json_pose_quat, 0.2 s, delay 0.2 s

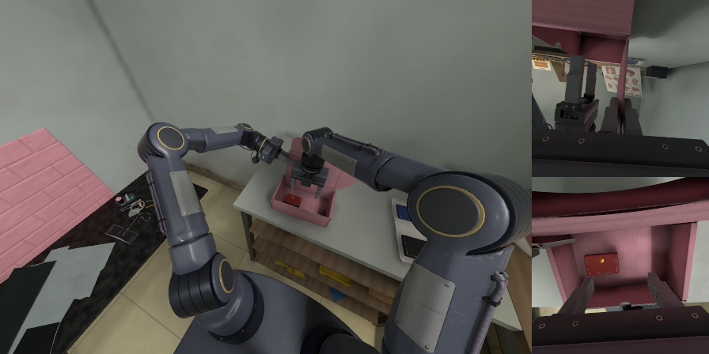R 462 79 99, 1 0 -100, 5 -100 0, 79. L 533 152 154, 1 -96 -27, 100 2 -4, 7. Base. Camera 44 36 618, 60 29 -75, 43 -90 0
{"right": {"position": [0.462, 0.079, 0.099], "rotation": [0.000, -1.000, -0.024, -0.004], "gripper": 0.079}, "left": {"position": [0.533, 0.152, 0.154], "rotation": [0.423, 0.548, 0.576, -0.434], "gripper": 0.007}, "base": [0.000, 0.000, 0.000]}

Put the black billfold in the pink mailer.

{"right": {"position": [0.465, -0.021, 0.101], "rotation": [0.000, -1.000, -0.024, -0.003]}, "left": {"position": [0.533, 0.152, 0.155], "rotation": [0.423, 0.547, 0.577, -0.435], "gripper": 0.005}}
